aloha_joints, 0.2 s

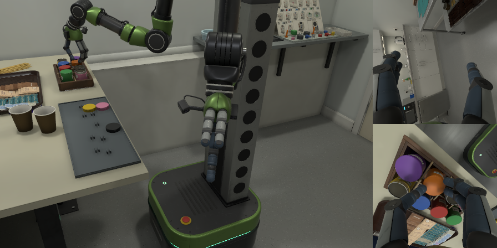R joints 32 3 112 -10 -76 -165, 454 -472 839, 0 0 -100, -68 73 0, 33, tips 0 -25 145, 12 25 146, -12 25 146. L joints 58 -9 134 0 -102 0, 323 599 953, 48 75 -45, -25 -38 -89, 126, tips 0 75 145, 12 -74 147, -12 -74 147. Torso joints 588. Base. Camera 573 1020 1306, -36 -79 -50, -91 41 3
[1.005, -0.157, 2.333, 0.003, -1.775, -0.005, 1.00, 0.000, 0.075, 0.145, 0.012, -0.074, 0.147, -0.012, -0.074, 0.147, 0.550, 0.047, 1.947, -0.181, -1.323, -2.884, 0.26, 0.000, -0.025, 0.145, 0.012, 0.025, 0.146, -0.012, 0.025, 0.146, 0.588, 0.000, 0.000, 0.000]

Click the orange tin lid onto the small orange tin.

[1.004, -0.157, 2.333, 0.003, -1.775, -0.005, 1.00, 0.000, 0.075, 0.145, 0.012, -0.074, 0.147, -0.012, -0.074, 0.147, 0.550, 0.047, 1.945, -0.181, -1.322, -2.885, 0.32, 0.000, -0.030, 0.145, 0.012, 0.027, 0.146, -0.012, 0.028, 0.146, 0.588, 0.000, 0.000, 0.000]
